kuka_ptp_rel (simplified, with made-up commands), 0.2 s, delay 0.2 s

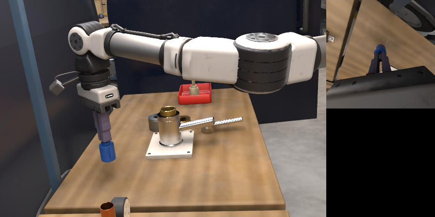R joints -38 90 81 63 -86 -98 110, 882 79 108, 0 0 -100, 72 -70 0, 8. Torso joints 656. Base. Camera 598 829 431, 17 -93 -33, -98 -15 -10

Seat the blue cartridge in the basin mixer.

PTP_REL {A1 -0.43, A2 1.32, A3 -1.71, A4 4.99, A5 -1.96, A6 -2.24, A7 -14.62}
GRIP(0.0)
SET_torso({t1 4.4})
